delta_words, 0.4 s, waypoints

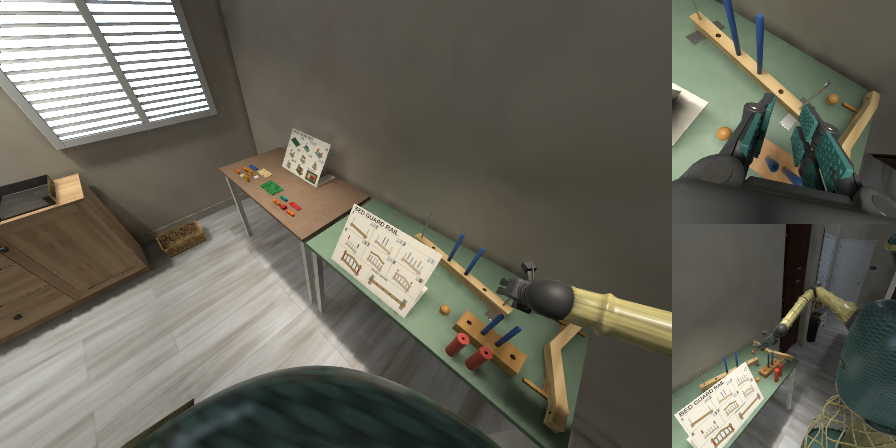R 546 627 374, 34 76 55, 86 -1 -52, 32. Base. Camera 883, 0 68 73, 100 0 0

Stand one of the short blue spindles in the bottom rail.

R left 3 down 31 near 115 tipaway 0 B500500500
